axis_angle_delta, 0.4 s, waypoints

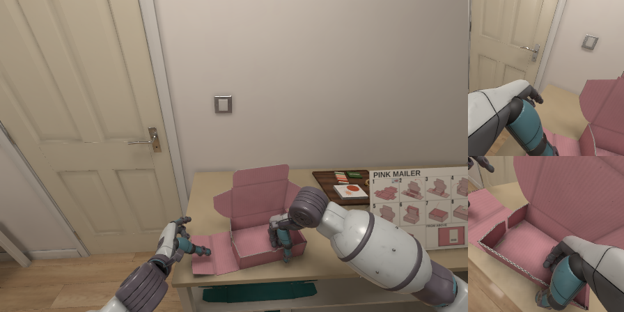R 575 -227 834, -31 -2 -95, 95 11 -31, 55, tips 21 20 153, 30 96 155, 5 96 155. L 642 64 876, 45 -64 -62, -87 -48 -14, 86, tips 21 14 152, 22 -130 152, 8 -54 93. Base. Camera 206 -12 1456, 85 -11 -52, -13 -99 0

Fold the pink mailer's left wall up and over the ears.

right position: -0.2 0.0 -1.3; rotation: -0.41 0.91 0.02 2.1; gripper: 6.5; thumb: 0.0 0.0 0.0; index: 0.2 2.0 0.0
left position: 1.7 7.3 -3.2; rotation: -0.98 -0.10 -0.18 6.3; gripper: 8.6; thumb: 0.0 0.0 0.0; index: -0.1 0.0 0.0; middle: 0.0 0.0 0.0
base: 0.0 0.0 0.0
